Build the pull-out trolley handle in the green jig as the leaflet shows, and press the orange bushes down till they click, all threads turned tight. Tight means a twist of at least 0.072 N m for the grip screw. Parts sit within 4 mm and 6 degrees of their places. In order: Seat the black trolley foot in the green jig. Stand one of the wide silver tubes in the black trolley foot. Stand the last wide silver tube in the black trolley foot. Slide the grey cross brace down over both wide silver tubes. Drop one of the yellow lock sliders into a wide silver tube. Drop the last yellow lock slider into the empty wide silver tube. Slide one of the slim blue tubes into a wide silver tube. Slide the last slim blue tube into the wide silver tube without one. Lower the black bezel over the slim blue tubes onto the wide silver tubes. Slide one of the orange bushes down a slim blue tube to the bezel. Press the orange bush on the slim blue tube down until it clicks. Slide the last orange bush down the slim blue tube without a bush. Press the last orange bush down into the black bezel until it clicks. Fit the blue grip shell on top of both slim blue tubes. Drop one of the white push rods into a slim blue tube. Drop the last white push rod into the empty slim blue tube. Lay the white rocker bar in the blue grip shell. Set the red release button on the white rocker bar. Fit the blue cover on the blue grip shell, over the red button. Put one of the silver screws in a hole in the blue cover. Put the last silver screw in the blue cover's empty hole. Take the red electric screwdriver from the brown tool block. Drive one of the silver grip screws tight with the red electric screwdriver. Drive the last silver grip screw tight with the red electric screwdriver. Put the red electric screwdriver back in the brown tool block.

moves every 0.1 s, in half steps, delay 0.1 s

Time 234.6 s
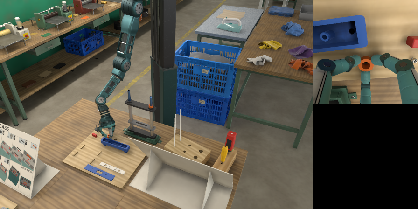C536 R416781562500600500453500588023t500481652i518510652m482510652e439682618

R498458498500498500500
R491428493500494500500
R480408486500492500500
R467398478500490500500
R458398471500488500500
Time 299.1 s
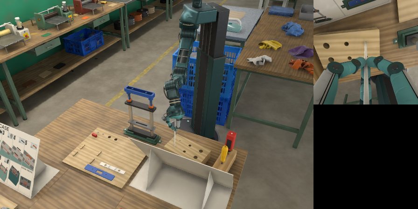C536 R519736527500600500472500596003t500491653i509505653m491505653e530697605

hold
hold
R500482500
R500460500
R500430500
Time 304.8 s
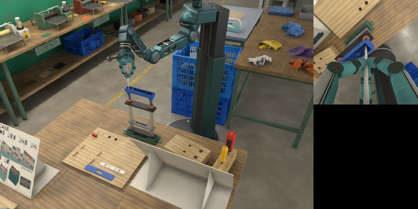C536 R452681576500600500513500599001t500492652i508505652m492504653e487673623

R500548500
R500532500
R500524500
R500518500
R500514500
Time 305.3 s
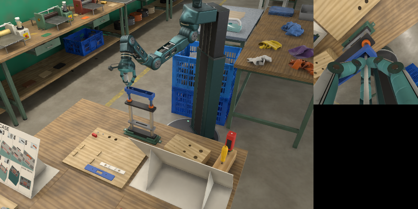C536 R452693576500600500513500599001t500492652i508505652m492504653e488683624

R500508500
hold
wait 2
Rt500504498i495497497m505496497
Rt500501500i499500500m501500500
Rt500499500i501500500m499500500
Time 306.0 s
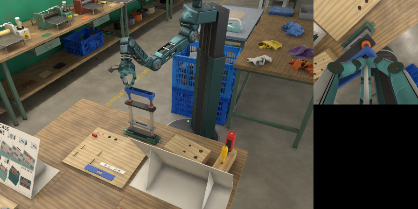C536 R452695576500600500513500599001t500492652i508505652m492505653e489684625

Rt500498500i501501500m499501500
Rt500498499i502501499m498501499
Rt500497499i502501499m498501499
Rt500493500i506504500m494504500
Ri505503500m494503500
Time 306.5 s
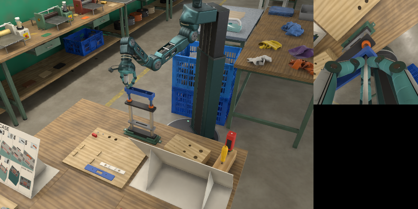C536 R452695576500600500513500599007t500488652i510506652m490506653e489684625

hold
hold
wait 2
R500496500
R500492500
R500488500
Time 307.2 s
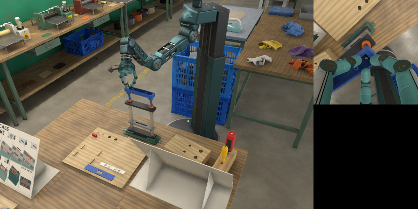C536 R452695576500600500513500599019t500482653i515509652m484509653e489684625

R500490500
R500490500
R500492500
hold
hold
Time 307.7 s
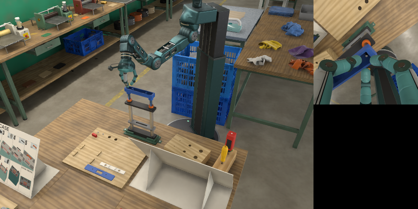C536 R452692576500600500513500599019t500482653i515509652m484509653e488682624

hold
Rt500497501i503502502m498501501
Rt500481505i517510505m484509504
Rt500461505i537521505m463521505
Rt500448501i548528500m451528500
Rt500455495i541524495m459524495
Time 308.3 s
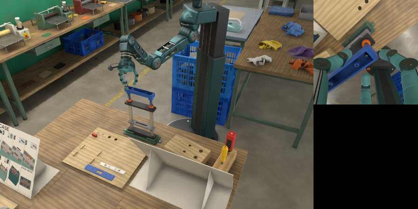C536 R452692576500600500513500599076t500453658i540523658m460523659e488682624

Rt500472494
hold
hold
hold
hold
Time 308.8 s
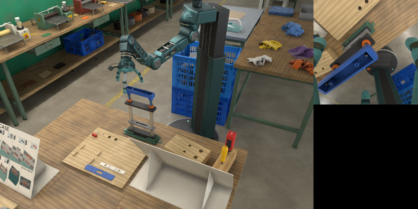C536 R452692576500600500513500599148t500416653i573542653m428542653e488682624

hold
R500494500t500509500i495497500m505497500
R500490500t500513500i490494500m510494500
R500486500t500512500i490494500m510494500
R500488500t500508500i491495500m509495500
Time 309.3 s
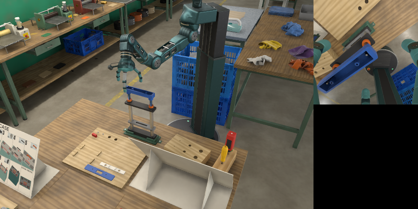C536 R452691576500600500513500599132t500426653i565538653m435537653e488681624

R500488500t500505500i490494500m509495500
R500490500t500504500i490494500m510494500
R500492500t500505500i490494500m509495500
Rt500507500i490494500m510494500
Rt500508500i490494500m510494500
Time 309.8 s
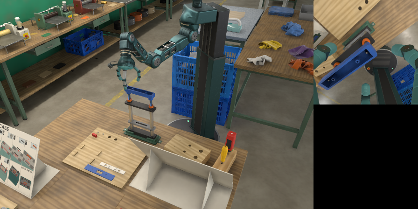C536 R452688576500600500513500599104t500436653i550529653m449529653e488679624

Rt500508500i490494500m510494500
Rt500508500i490494496m510494496
Rt500508500i490494491m510494491 B502500500
Rt500508500i490494486m510494487 B508500500
Rt500511496i490494488m510494488 B517500500
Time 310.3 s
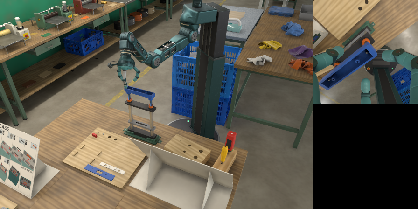C536 R452688575500600500513500599069t500449653i534519646m466520646e487679623

Rt500512492i491495493m510494493 B526500500
Rt500511488i491495497m509495496 B534500501
R496504499t500512488i495497499m506497499 B543500501
Rt500511492i495497500m505497500 B550500501
Rt500508496i496497500m504497500 B557500500
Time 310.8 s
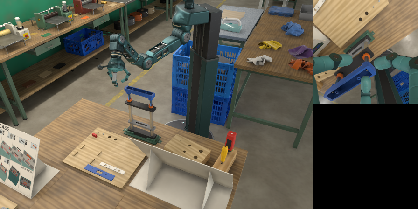C536 R437688569500600500513500599037t500468639i521512637m479512637e474679618

Rt500506499i496498500m504498500 B562500501
Rt500505500 B567500501
Rt500504500 B570500501
Rt500502499i499499499m501499499 B573500501
Rt500503498i496498497m504498497 B574500501
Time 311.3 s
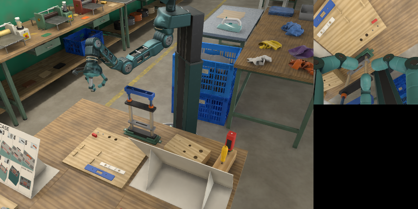C536 R406688556500600500513500599024t500477637i517510637m483510637e444679605

Rt500501500i499500500m501500500 B574500501
Rt500502500i497498499m503498499 B573500501
Rt500501501i502501501m498501501 B570500501
Rt500502501 B567500501
Ri502501501 B562500501
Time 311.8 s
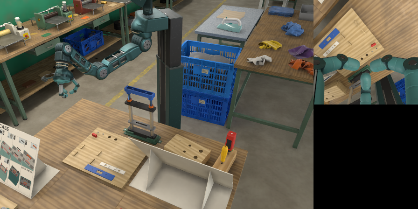C536 R371689541500600500513500599020t500480636i515509636m485509636e410679591

Rt500501500 B557500501
B550500501
B543500500
B535500500
B526500500
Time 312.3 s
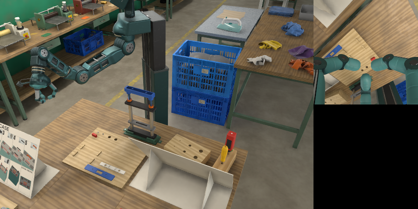C536 R347689530501600500513500599021t500481637i517510636m484510636e384679579

B518500500
hold
hold
hold
hold
